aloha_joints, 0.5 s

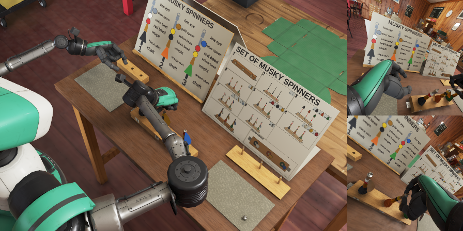R joints 95 25 -96 102 -130 78 -97, 524 4 157, 6 -2 -100, 100 0 6, 1, tips 18 35 106, 18 57 108, 6 45 62, -10 43 56, -22 42 51. L joints 17 60 -11 99 101 -41 27, 542 257 178, 12 -86 -50, -99 -13 0, 14, tips 15 -27 124, 15 -68 126, 6 -43 74, -10 -40 66, -21 -39 60. Torso joints 310. Base. Camera -10 -590 1181, 42 43 -80, 72 -69 1
[0.296, 1.048, -0.201, 1.735, 1.769, -0.719, 0.474, 0.15, 0.015, -0.027, 0.124, 0.015, -0.068, 0.126, 0.006, -0.043, 0.074, -0.010, -0.040, 0.066, -0.021, -0.039, 0.060, 1.664, 0.437, -1.676, 1.784, -2.272, 1.369, -1.696, 0.02, 0.018, 0.035, 0.106, 0.018, 0.057, 0.108, 0.006, 0.045, 0.062, -0.010, 0.043, 0.056, -0.022, 0.042, 0.051, 0.310, 0.000, 0.000, 0.000]

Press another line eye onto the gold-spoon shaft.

[0.296, 1.048, -0.201, 1.735, 1.769, -0.719, 0.474, 0.15, 0.015, -0.026, 0.124, 0.015, -0.067, 0.126, 0.006, -0.043, 0.074, -0.010, -0.040, 0.066, -0.021, -0.039, 0.059, 1.647, 0.434, -1.690, 1.781, -2.295, 1.356, -1.682, 0.00, 0.018, 0.039, 0.103, 0.019, 0.052, 0.104, 0.006, 0.044, 0.063, -0.011, 0.044, 0.055, -0.021, 0.041, 0.052, 0.310, 0.000, 0.000, 0.000]
